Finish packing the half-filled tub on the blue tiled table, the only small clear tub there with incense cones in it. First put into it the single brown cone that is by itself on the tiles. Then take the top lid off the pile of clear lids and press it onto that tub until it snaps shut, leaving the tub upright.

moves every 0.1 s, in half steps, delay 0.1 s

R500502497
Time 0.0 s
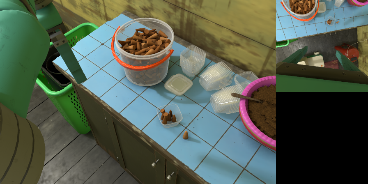C552 R451617364515599496547489412128e459550269

hold
R498506499502498501500
R499512502505496504500e501508517
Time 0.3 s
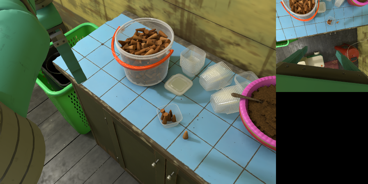C552 R451617364515599495547489412128e459550269

R500522506506496508500e502508513
R499528510508494509500e502510510
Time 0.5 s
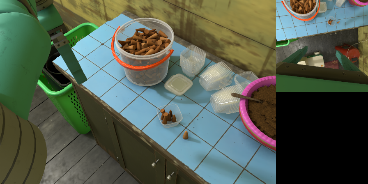C552 R451619365514599497548490413128e459551269

R498536514512490511500e502514507
R498542520515488513500e503516503
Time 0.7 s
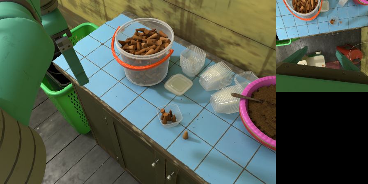C552 R451622366510599499550494414128e459551268

R499548523519488514500e504518501
R500550527522486514500e505520497
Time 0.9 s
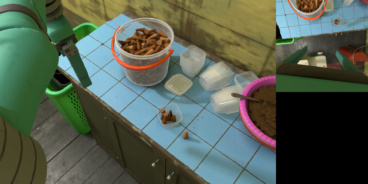C552 R450626368506600505554501416128e459552266

R503552527525486514500e505522494
R506552529528486514500e505524491
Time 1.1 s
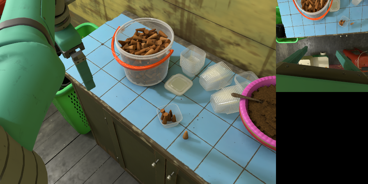C552 R450631372500599513558510419128e460554263

R512550529531488514500e505526488
R518548531533490511500e505528486
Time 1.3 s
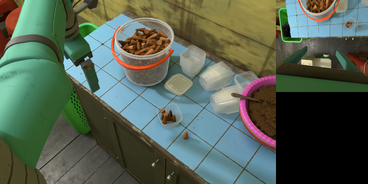C552 R451637375494597522561521424128e460556260

R525546530537490506500e505528483
R530544526540492503500e503530481
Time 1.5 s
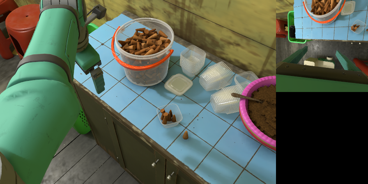C552 R453642379489594532563532429128e460558257

R540538522540496500500e503530479
R548534518541498496500e502530480
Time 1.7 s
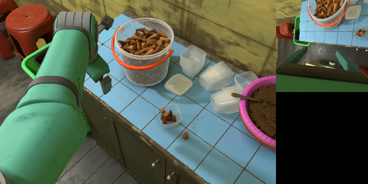C552 R456646382487588545565542436128e460560253

R559530512542500492500e500530479
R567528503540504488500e500532479
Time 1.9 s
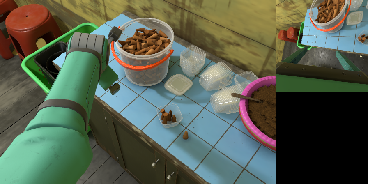C552 R461650384487581557566550444128e460563249

R573524493539506483500e499530477
R575520484536510481500e499528480
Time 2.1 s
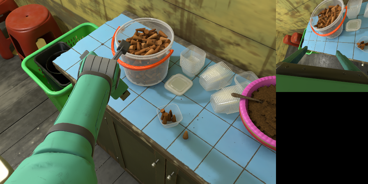C552 R468653385491573568568555451128e460566244

R579516474533512478500e497526482
R580514467530514475500
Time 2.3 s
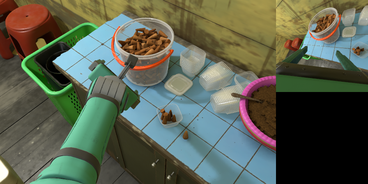C552 R476655384498563577570556456128e459568240

R581514459525516474500
R575514454522516474500e498514493
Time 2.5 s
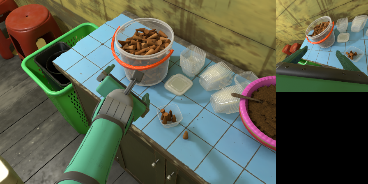C552 R484656381507555584573554459128e458571235

R571510450518516473500e498510496
R566508446514516475500e500508497
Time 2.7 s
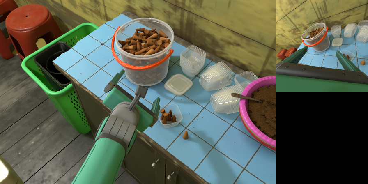C552 R492658376517546587576550459128e457574232

R559508445511516478500e500506500
R551508449510514480500e500508503
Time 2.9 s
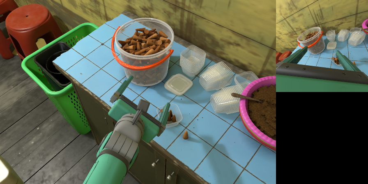C552 R499659371526540588578545457128e456575229

R542506455507514483500
R533506462505512486500
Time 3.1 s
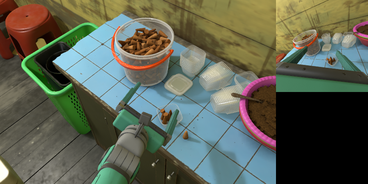C552 R505659365533534588579541454128e455576227

R525504469504508490500
R516504476502506494500
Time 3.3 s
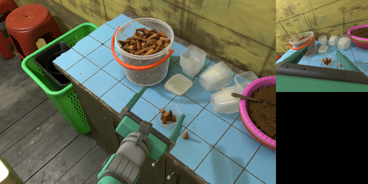C552 R508659361539531587579537451128e455576226

hold
R501502496501500498500
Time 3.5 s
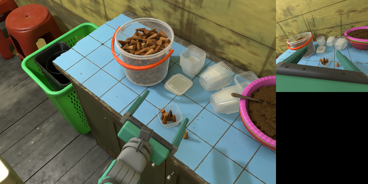C552 R510660359542529586579536450128e454578224

hold
hold
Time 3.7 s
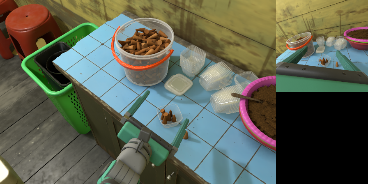C552 R510660359542529586579535450128e454578224

hold
hold
hold
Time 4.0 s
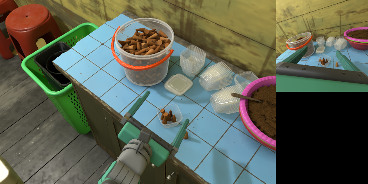C552 R510660359542528586579535450128e454578224

hold
R501502496
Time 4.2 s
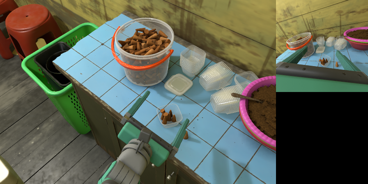C552 R511660358542528586579535450128e454578224

R498502499
R497500500500500500500
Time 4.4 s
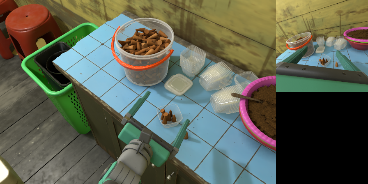C552 R510660359541528586579535450128e454578224

R502500494
R505502488500502500460e507494519
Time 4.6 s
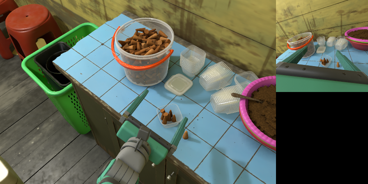C552 R509660360542528586579535450128e454578225

R506504490497504500460
R507508495494506500460
